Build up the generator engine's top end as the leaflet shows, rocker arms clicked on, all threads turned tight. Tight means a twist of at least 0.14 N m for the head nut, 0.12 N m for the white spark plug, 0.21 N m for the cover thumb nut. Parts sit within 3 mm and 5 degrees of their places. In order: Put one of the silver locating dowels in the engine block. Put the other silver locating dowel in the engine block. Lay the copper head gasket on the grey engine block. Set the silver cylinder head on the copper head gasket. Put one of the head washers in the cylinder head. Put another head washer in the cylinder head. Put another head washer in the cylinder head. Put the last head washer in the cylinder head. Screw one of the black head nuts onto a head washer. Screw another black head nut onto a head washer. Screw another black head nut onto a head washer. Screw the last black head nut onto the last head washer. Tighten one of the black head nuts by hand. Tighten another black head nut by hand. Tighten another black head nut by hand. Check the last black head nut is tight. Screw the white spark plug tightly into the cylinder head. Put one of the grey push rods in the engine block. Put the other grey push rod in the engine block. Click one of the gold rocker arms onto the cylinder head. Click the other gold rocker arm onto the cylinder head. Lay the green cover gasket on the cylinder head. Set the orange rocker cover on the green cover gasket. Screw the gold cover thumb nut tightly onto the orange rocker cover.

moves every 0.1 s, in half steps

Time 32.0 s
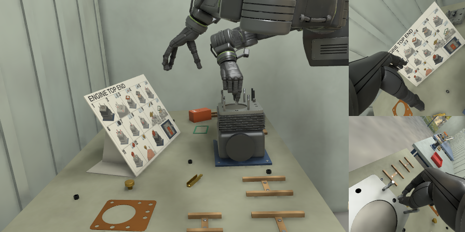C516 R547558491500600500510500400000t512530605i513548606m506537554r491535548l482534544e575514580 L507528483500600500591500458081t513510603i518411604m503410605r489410602l476412586e548494400

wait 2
R503498503
hold
Rt503510497
hold
R504498501
hold
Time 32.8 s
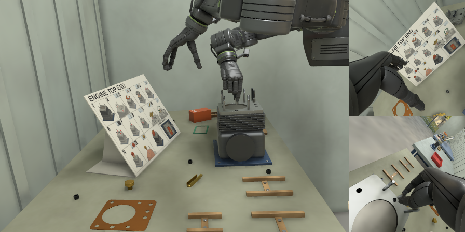C516 R547558491500600500510500400000t513530605i513548606m506537554r491535548l482534544e575514580 L507528483500600500591500458081t513510603i518411604m503410605r489410602l476412586e548494400

hold
R502508501495500503500
R502518501495502505500
R501524502495502505500
R501524502
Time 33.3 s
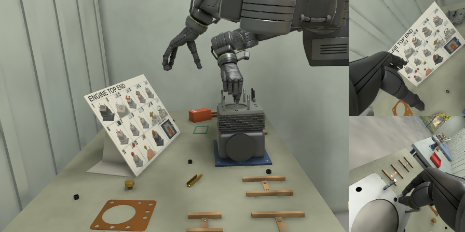C516 R547560491498600498509498400000t514530605i513548606m506537554r491535548l482534544e576516581 L507528483500600500591500458081t513510603i518411604m503410605r489410602l476412586e548494400

R502522501
R502518501
hold
hold
hold
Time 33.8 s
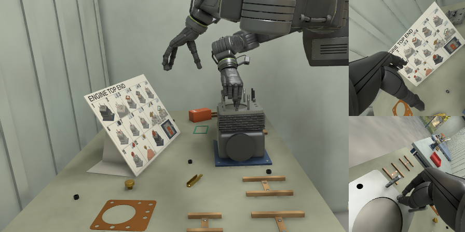C516 R547563491498600498509498400000t514530605i513548606m506537554r491535548l482534544e576518581 L507528483500600500591500458081t513510603i518411604m503410605r489410602l476412586e548494400

Rt500510497
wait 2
Rt501505499i501495499
Rt501500500i501500500
Rt501499500i500501500
Rt500498500i499502500
Rt500498500i499502500
Rt500497500i499503500
Rt500494499i500506499m500500502r500499502l500499502
Rt500496499m500500504r500498503l501498503
Rr500499505l501498503
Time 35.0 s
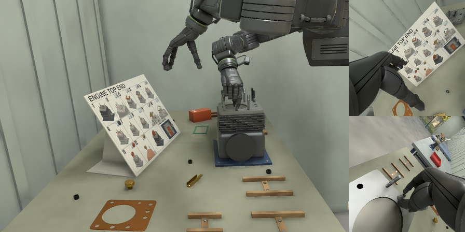C516 R547563491498600498509498400010t513524605i513554605m506537556r491534550l482533546e576518581 L507528483500600500591500458081t513510603i518411604m503410605r489410602l476412586e548494400

Rm500498504l500500504
Rm500499504r500500503
Rm500500504l500500502
Rr500500502
Rt499500500
